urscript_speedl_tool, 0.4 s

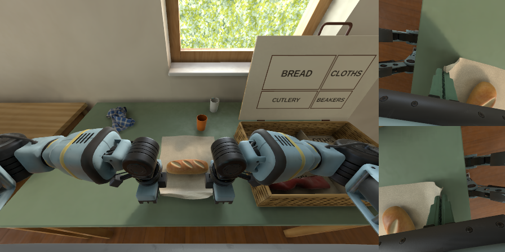R 92 471 141, 1 99 -10, 1 -10 -99, 2. L -113 470 143, -1 100 -10, -2 10 100, 2. Base. Head 0 45. Camera 530, 0 70 71, 100 0 0

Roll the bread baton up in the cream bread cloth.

speedl(in_tool([0.001, -0.062, -0.064, -0.17, -0.01, 0.00]), a=5) # right
rq_move(243) # right
speedl(in_tool([0.000, 0.061, -0.062, 0.17, 0.00, 0.00]), a=5) # left
rq_move(243) # left
set_base([0.000, 0.000, 0.000])
set_head([0.00, 0.00])
